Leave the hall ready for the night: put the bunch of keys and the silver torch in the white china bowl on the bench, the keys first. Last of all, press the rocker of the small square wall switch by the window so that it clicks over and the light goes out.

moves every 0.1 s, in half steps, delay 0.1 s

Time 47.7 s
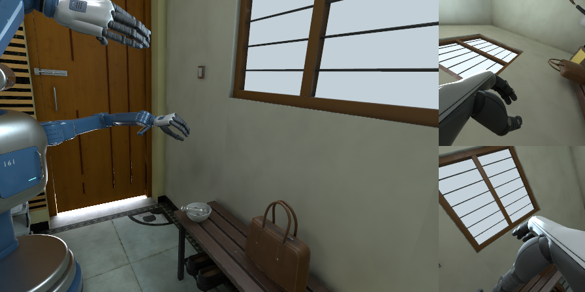C516 R417472462530540586595485474136t521484675i530648677m506649678r482650673l460647646e348547359 L452579600582557509448567553043t521466677i533401678m509401677r486443594l470444584e293582669

L483414553499492478500
L482414554499490478500
L482414554499490478500
L485412554499490478500
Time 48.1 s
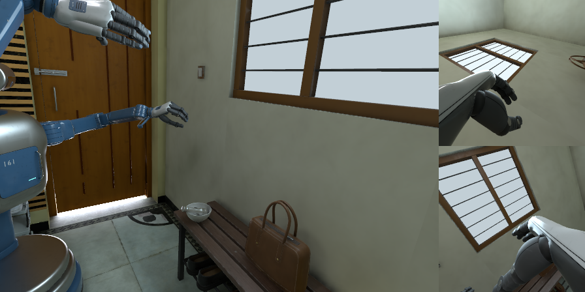C516 R418473462530540586595485474136t521484675i530648677m506649678r482650673l460647646e348547359 L449562611588545513455574550043t521466677i533401678m509401677r486443594l470444584e287583669

L485414554496490479500e497518498
L485414554496490479500e504522498
L486414555499490478500
L486414555499490478500
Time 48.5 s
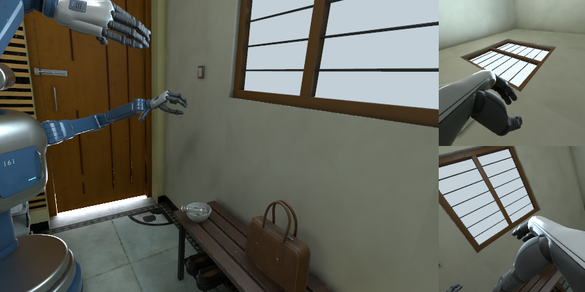C516 R418472462530540586595485474136t521484675i530648677m506649678r482650673l460647646e348547359 L446543623593532518463582545043t521466677i533401678m509401677r486443594l470444584e285587669

L488412556499490478500
L488412556499490478500
L488414556497490477500
L488414556497490477500
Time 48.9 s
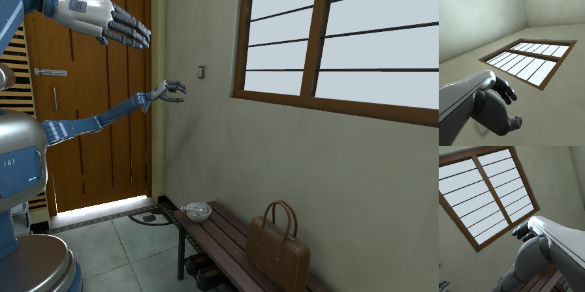C516 R418473462530540586595485474136t521484675i530648677m506649678r482650673l460647646e348547359 L444521637595516525475587541043t521466677i533401678m509401677r486443594l470444584e287589669

L489414554499490478500
L489414554499490478500
L490416552499490478500
L490422548498490480500
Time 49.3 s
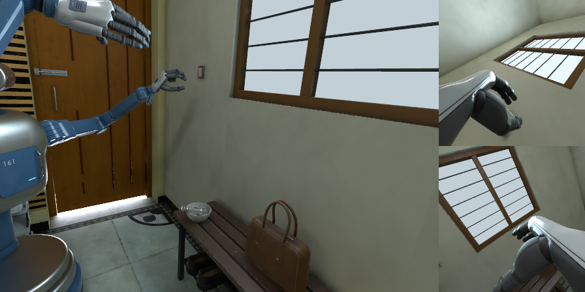C516 R418473462530540586595485474136t521484675i530648677m506649678r482650673l460647646e348547359 L442505649595503531484591539043t521466677i533401678m509401677r486443594l470444584e290590669

L493432540499492483500
L493448531499492486500
L494462522499494490500
L496474511
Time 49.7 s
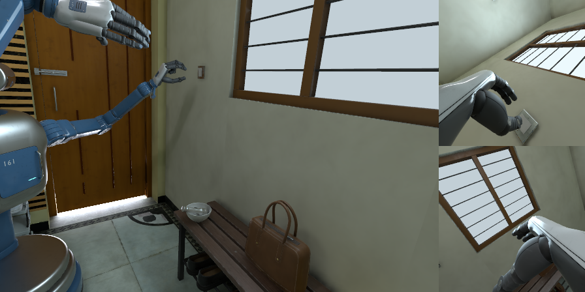C516 R418473462530540586595485474136t521484675i530648677m506649678r482650673l460647646e348547359 L441490659593492536494593536043t521466677i533401678m509401677r486443594l470444584e297589668

L495486504500498496500
hold
hold
hold
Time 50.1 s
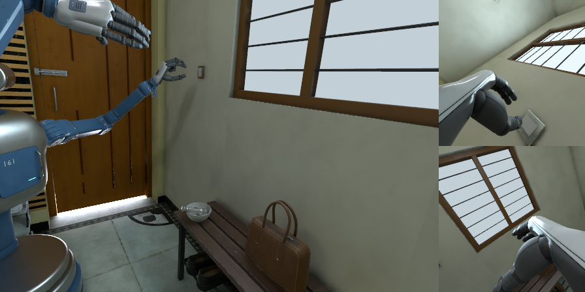C516 R418473462530540586595485474136t521484675i530648677m506649678r482650673l460647646e348547359 L441488661592490537495593536043t521466677i533401678m509401677r486443594l470444584e297589668

hold
hold
L496494495
hold
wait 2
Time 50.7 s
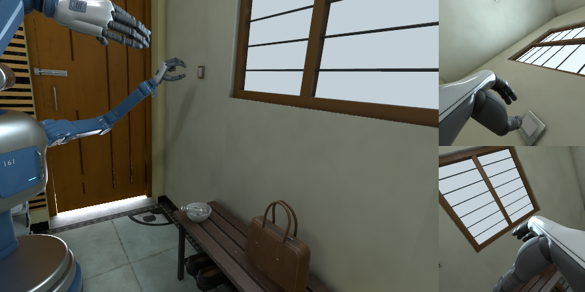C516 R418473462530540586595485474136t521484675i530648677m506649678r482650673l460647646e348547359 L441488660592490537496593536043t521466677i533401678m509401677r486443594l470444584e297589668

Lt503499500i501497500
Lt533484498i502479501m500486504r500501505l500500501
Lt564456483i504435490m500461506r498494539l500501517
Lt566431460i503420475m498416491r493441574l491479551
Lt532419442i502430462m497405467r491377552l477421556
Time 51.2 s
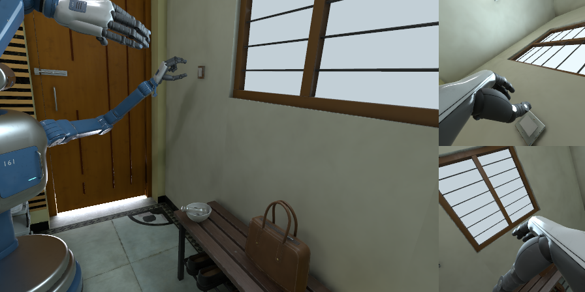C516 R418473462530540586595485474136t521484675i530648677m506649678r482650673l460647646e348547359 L441488660592490537496593536057t589422659i537336668m509351683r484430645l470443611e297589668

Lt490431447i500465475m497439470r491367496l472387514
Lt480459467i500487488m498473478r496426474l481417484
Lt493488489i499498498m499493493r500481487l496473485
Lt503509507i493523519m499518514r501506505l499495496
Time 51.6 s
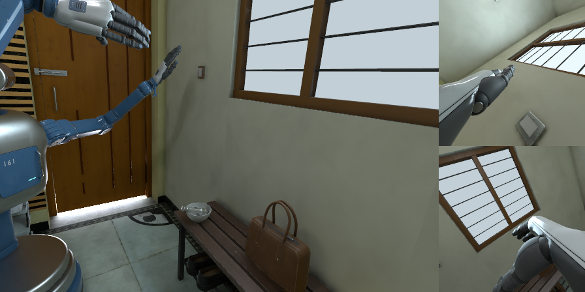C516 R418473462530540586595485474136t521484675i530648677m506649678r482650673l460647646e348547359 L441488660592490537496593536039t583354605i537301643m506287650r475303647l441334629e297589668

Lt496529519i487567538m499584530r502553524l502514510
Lt479546519i489608533m501635491r507616502l514574516
Lt460557504i495595512m503614439r509620450l525607478
Lt456552490i500555497m504554436r507570430l521581443
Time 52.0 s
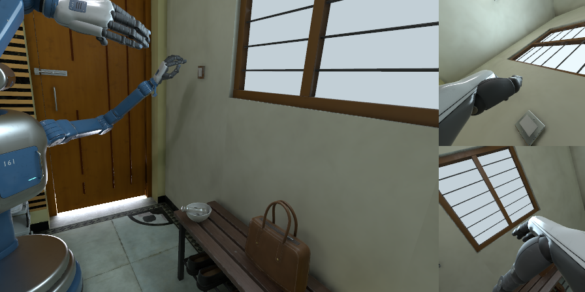C516 R418473462530540586595485474136t521484675i530648677m506649678r482650673l460647646e348547359 L441488660592490538495593536000t568393626i523393683m506411660r481403662l450391648e297589668

Lt470534489m502511470r503518455l515527446
Lt488513496i500503499
Lt495505497i501506498m500501494r500500492l501499494
L502496501i501506498r500499493
